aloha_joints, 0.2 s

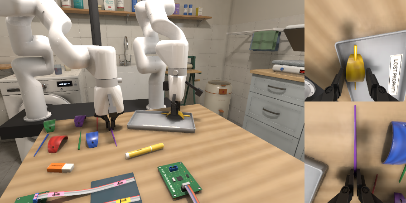R joints 29 22 20 115 -10 45 47, 407 63 25, 0 0 -100, 15 -99 0, 6. L joints -19 -22 18 159 10 42 51, 364 342 47, 0 0 -100, 87 -50 0, 47. Camera 1013 92 309, -93 21 -32, 22 98 0
[-0.335, -0.385, 0.317, 2.781, 0.172, 0.738, 0.882, 0.53, 0.515, 0.385, 0.354, 2.000, -0.182, 0.786, 0.821, 0.06]

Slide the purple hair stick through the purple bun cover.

[-0.322, -0.437, 0.313, 2.759, 0.179, 0.812, 0.882, 0.61, 0.506, 0.345, 0.363, 1.991, -0.161, 0.832, 0.807, 0.00]
